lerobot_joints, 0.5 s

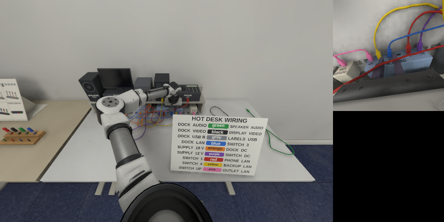R joints -38 98 102 89 -88 -69 -52, 856 -45 66, 24 0 -97, 0 100 0, 24. Torso joints 625. Base. Head 0 43. Camera 253 0 622, 73 0 -68, 0 -100 0
{"j1.pos": -38.5, "j2.pos": 98.5, "j3.pos": 102.3, "j4.pos": 88.6, "j5.pos": -87.9, "j6.pos": -69.2, "j7.pos": -51.6, "grip.pos": 22, "t1.pos": 625.2, "forward.pos": 0.0, "left.pos": 0.0, "turn_left.pos": 0.0, "pan.pos": -0.1, "tilt.pos": 43.0}

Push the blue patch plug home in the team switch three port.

{"j1.pos": -37.9, "j2.pos": 95.7, "j3.pos": 104.2, "j4.pos": 87.3, "j5.pos": -85.4, "j6.pos": -67.2, "j7.pos": -51.7, "grip.pos": 22, "t1.pos": 625.0, "forward.pos": 0.1, "left.pos": 0.0, "turn_left.pos": 0.0, "pan.pos": -0.1, "tilt.pos": 43.0}
